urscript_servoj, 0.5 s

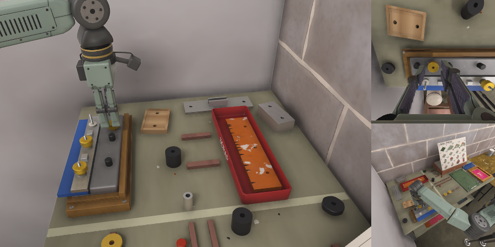R joints -38 111 93 74 69 93 20, 824 0 90, 0 0 -100, -82 -57 0, 36. Torso joints 619. Base. Camera 391 -442 484, 71 39 -59, 47 -88 -3
servoj([-0.6679, 1.9340, 1.6225, 1.2842, 1.2065, 1.6259, 0.3468])
rq_move(178)
set_torso([0.619])
set_base([0.000, 0.000, 0.0000])

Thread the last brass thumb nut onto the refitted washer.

servoj([-0.6729, 1.9204, 1.6310, 1.3002, 1.2165, 1.6083, 0.3405])
